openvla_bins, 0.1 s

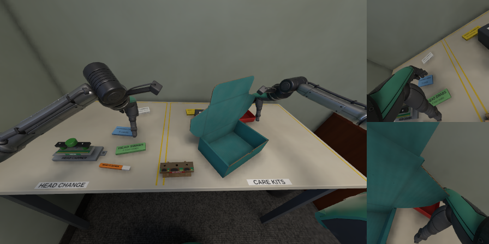R 352 -53 641, -4 76 65, -20 -64 74, 96, tips 15 -12 123, 21 106 124, 4 106 125, -13 107 122, -28 104 102. L -180 3 454, -4 77 64, 26 63 -73, 96, tips 15 12 123, 21 -106 124, 4 -106 125, -13 -107 122, -28 -104 102. Base. Head -15 32. Camera 1284, 4 -77 -64

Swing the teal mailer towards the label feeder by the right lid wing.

128 128 128 128 128 128 255 128 128 128 128 128 128 128 128 128 128 128 128 128 128 128 128 128 128 128 128 128 255 128 128 128 128 128 128 128 128 128 128 128 128 128 128 128 129 129 128 128 128
